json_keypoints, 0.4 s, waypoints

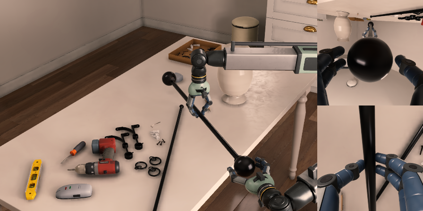R 714 -275 118, 0 4 -100, 99 13 0, 12, tips 0 -15 145, 12 14 146, -12 14 147. L 661 156 147, 11 -99 -9, 99 12 -5, 84, tips 0 51 146, 12 -50 147, -12 -49 146. Camera 1117 1374 1127, -12 -86 -50, -99 16 -4
{"right": {"points": [714.2, -279.4, 238.0, 697.7, -277.3, 118.0, 729.7, -273.1, 118.0], "thumb": [0.0, -15.3, 144.7], "index": [11.5, 14.2, 145.9], "middle": [-11.5, 14.0, 146.7]}, "left": {"points": [647.7, 274.8, 157.7, 712.4, 162.0, 144.5, 609.6, 150.0, 149.7], "thumb": [0.0, 51.1, 145.7], "index": [11.5, -49.7, 146.5], "middle": [-11.5, -49.4, 146.4]}}

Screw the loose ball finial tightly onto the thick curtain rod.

{"right": {"points": [715.0, -283.2, 240.6, 704.2, -278.9, 120.7, 724.1, -276.5, 120.7], "thumb": [0.0, 11.0, 130.6], "index": [11.5, -8.4, 134.2], "middle": [-11.5, -10.4, 134.5]}, "left": {"points": [647.6, 274.9, 158.1, 699.9, 160.7, 145.6, 622.0, 151.5, 149.6], "thumb": [0.0, 37.4, 145.7], "index": [11.5, -36.8, 146.5], "middle": [-11.5, -36.8, 146.4]}}
